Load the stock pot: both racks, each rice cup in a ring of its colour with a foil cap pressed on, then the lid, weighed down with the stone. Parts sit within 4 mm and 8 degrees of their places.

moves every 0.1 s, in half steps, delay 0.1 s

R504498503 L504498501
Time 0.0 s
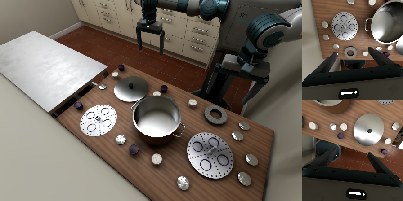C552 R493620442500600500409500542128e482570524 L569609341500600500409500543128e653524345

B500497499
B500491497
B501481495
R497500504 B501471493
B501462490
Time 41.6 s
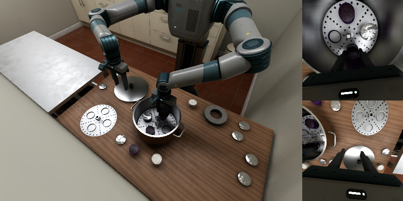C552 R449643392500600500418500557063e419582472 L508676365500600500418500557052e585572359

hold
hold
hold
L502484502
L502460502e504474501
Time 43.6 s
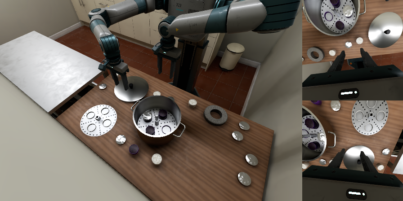C552 R449643392500600500418500557063e419582472 L513632404500600499418500557063e586539366

L511500589
L508500564
hold
hold
hold
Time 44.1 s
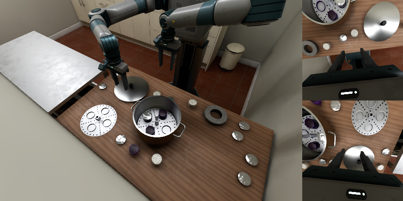C552 R449643392500600500418500557063e419582472 L515632419500600500418500557063e578536370

hold
hold
L502498502
B500500504
B501502515
B501505531
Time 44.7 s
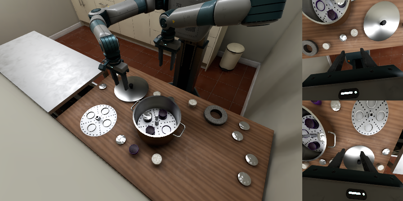C552 R449644392500600500418500557063e420582471 L516632419500600500418500557063e578536370

B501508546
B502509558
B502510568
B502511573
B502511573
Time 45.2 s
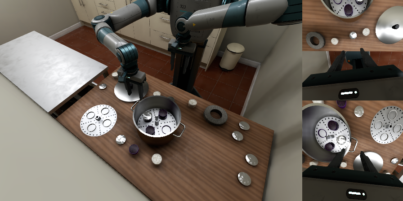C552 R474644370500600500409500542063e432582444 L535632408500600500409500542063e605536371

B502510568
B502509560
B502508548
B501506534
B500503518
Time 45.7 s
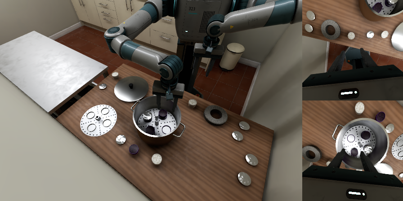C552 R514643349499600500402499520063e455582411 L564632400500600500402500520063e641536380

hold
hold
hold
hold
hold
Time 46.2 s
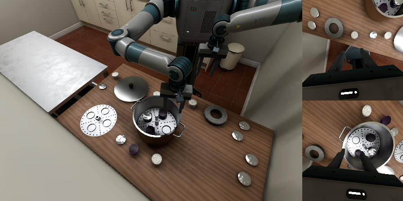C552 R519643347500600500401500517063e459582407 L567632400500600500401500517063e645536382

hold
hold
hold
R476498486498502500500 L479514503
R451496467 L457534501500498500500
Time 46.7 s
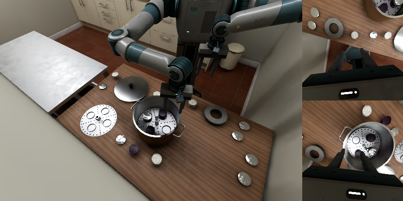C552 R519643347500600500401500517063e459582407 L568632400500600500401500517063e645536382

R418496446496506501500 L429556500
R396496430494506501509 L409570499500496500511
R383496422489508502500 L399580499500494500500
R380496419489508502500 L396584501e383562484
R380502419489510502500 L398588501498494502500
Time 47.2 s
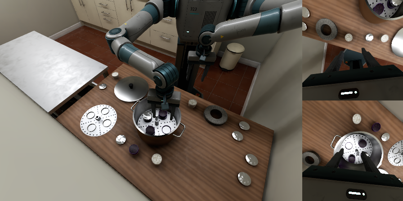C552 R503643337499600497402500520072e456581409 L554643400501600501401501515074e629543378

R382510419489510502500 L398590501498494502500
R384528420487510504500 L403596500498494502500
R389548425487510504500 L409598501498494502500
R402574433489510504500 L421598499
R416594443489510504500 L437596502498496502500e430580509
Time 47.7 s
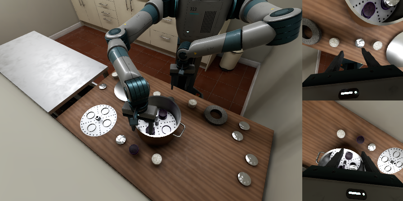C552 R479647320498600491404501527072e456582409 L533662400501600500401501511074e606558377

R440606458489510504500 L457584501e450566508
R460610471489508504500 L475568502500498502500e471550505
R478598484491506505500 L489542502
R491580492 L498520500500498502500
R498548498
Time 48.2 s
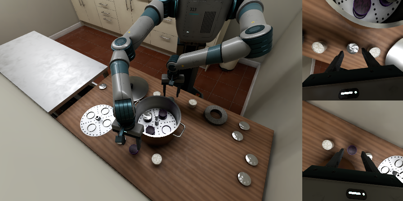C552 R465668311496599485405501533072e461592407 L524679400501600500400501509074e595570379

R502522500498502502500
R504506503 L502498502
hold
hold
hold
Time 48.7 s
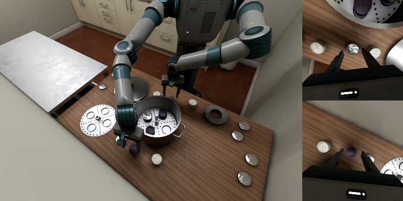C552 R465674311494598484406500534072e462596407 L524680400500600500400500508074e595571379

hold
hold
R508494503 L504498501
L506498501
hold
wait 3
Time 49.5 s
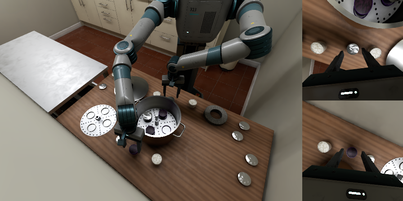C552 R465674311494598484406500534072e462596407 L524680400500600500400500508074e596571379

R505518507
R509536508
R509550510
R505548505
R503540505
R501532504
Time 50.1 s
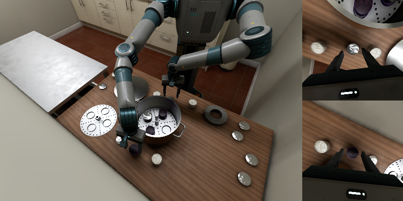C552 R466681311494599484406500534072e464599407 L524680400500600500400500508074e596571379

hold
hold
R502500502
R502498502500500500478
hold
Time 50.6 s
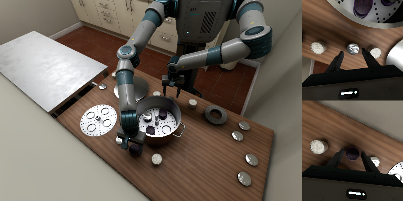C552 R466685311494598484406500534072e465602406 L524680400500600500400500508074e596571379

hold
hold
R503492505
R503470505
R504440503
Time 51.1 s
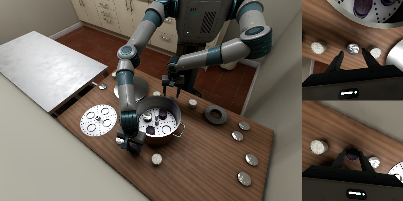C552 R466685311494599484406500534052e465602406 L524680400500600500400500508074e596571379

R502402502
R503376505
R507362507
R514358511500498500500
R527360519500492500500
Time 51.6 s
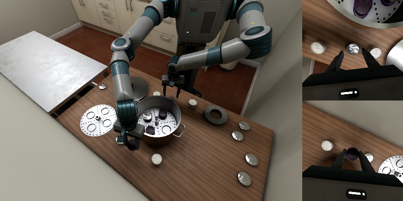C552 R466668311494598484406500534052e460592407 L524680400500600500400500508074e596571379

R542366527500484500500
R559384538500474500500
R573406547500464500500
R584436555500456500500
R592460558502452500500
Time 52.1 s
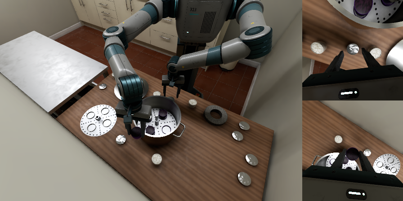C552 R476641318497598482402500519052e453580410 L524680400500600500400500508074e596571379

R593482560502452500500
R596496559502450498500
R594508558500450498500
R593516560500452498500
R593520562500454500500
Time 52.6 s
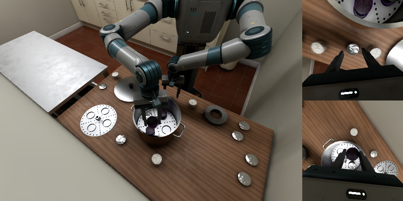C552 R495639329503598482401500485052e449579413 L524680400500600500400500508074e596571379

R593522560502456500500
R583520552502464500500
R568516544502472498500
R544510530500484498500
hold
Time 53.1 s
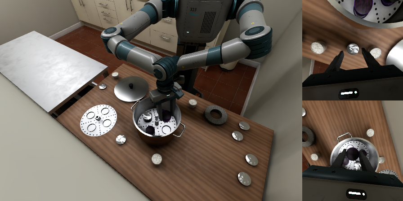C552 R511643339507598484409500459052e450582413 L524680400500600500400500508074e596571379

hold
hold
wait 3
R502498500
hold
hold
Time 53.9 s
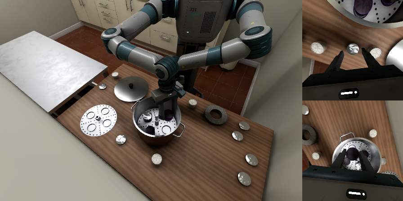C552 R513644340508598484410501457052e450583413 L524680400500600500400500508074e596571379

hold
R502520502 L502518502
R502546502 L501536504
R502578500 L501550504
R502594500 L502550502
R502602500 L502542500
